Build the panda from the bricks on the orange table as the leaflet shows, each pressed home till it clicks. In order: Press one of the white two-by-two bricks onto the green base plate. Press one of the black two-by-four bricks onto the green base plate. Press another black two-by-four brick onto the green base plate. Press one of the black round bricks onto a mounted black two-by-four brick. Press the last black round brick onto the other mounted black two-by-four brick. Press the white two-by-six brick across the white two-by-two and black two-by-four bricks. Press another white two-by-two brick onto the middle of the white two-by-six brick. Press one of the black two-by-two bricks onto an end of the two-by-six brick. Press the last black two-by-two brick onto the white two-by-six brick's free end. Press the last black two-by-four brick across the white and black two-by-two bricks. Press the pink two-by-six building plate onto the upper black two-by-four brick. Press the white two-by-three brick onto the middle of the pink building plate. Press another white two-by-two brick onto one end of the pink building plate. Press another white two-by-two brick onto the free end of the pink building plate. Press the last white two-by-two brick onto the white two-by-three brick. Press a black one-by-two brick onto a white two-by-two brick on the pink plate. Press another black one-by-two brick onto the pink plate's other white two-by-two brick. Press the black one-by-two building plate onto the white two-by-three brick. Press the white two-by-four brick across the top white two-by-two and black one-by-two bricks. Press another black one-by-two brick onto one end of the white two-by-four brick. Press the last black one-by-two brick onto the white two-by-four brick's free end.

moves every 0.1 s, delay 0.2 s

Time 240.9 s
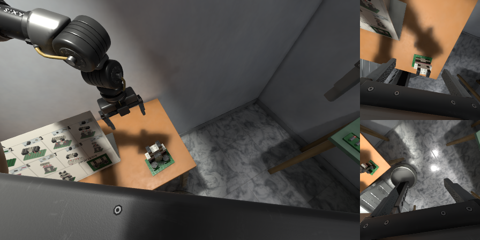C557 R593555304500600500600500507110e631485253 L449611326500600500584500554110e393519326

hold
hold
hold
hold
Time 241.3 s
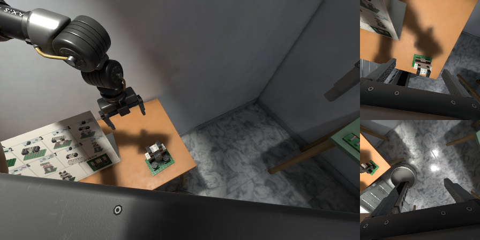C557 R593555304500600500600500507110e631485253 L449611326500600500584500554110e393519326

done
